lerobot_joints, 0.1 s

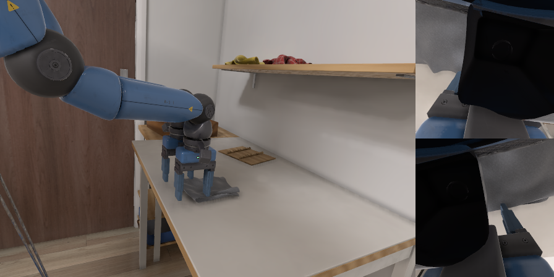R joints -18 24 59 0 -83 -72, 547 -62 32, -1 0 -100, 100 0 -1, 70. L joints -19 24 59 0 -83 -71, 545 52 33, 0 0 -100, -100 0 0, 70. Torso joints 734. Base. Camera 307 -596 336, 44 86 -25, 90 -43 8
{"right_j1.pos": -18.2, "right_j2.pos": 24.2, "right_j3.pos": 58.6, "right_j4.pos": -0.1, "right_j5.pos": -83.1, "right_j6.pos": -71.8, "right_grip.pos": 74, "left_j1.pos": -19.4, "left_j2.pos": 24.1, "left_j3.pos": 58.9, "left_j4.pos": 0.1, "left_j5.pos": -82.9, "left_j6.pos": -70.6, "left_grip.pos": 74, "t1.pos": 734.3, "forward.pos": 0.0, "left.pos": 0.0, "turn_left.pos": 0.0}

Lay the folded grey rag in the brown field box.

{"right_j1.pos": -18.2, "right_j2.pos": 24.5, "right_j3.pos": 56.5, "right_j4.pos": -0.1, "right_j5.pos": -81.2, "right_j6.pos": -71.8, "right_grip.pos": 74, "left_j1.pos": -19.4, "left_j2.pos": 24.5, "left_j3.pos": 56.4, "left_j4.pos": 0.1, "left_j5.pos": -80.8, "left_j6.pos": -70.6, "left_grip.pos": 74, "t1.pos": 734.3, "forward.pos": 0.0, "left.pos": 0.1, "turn_left.pos": 0.0}
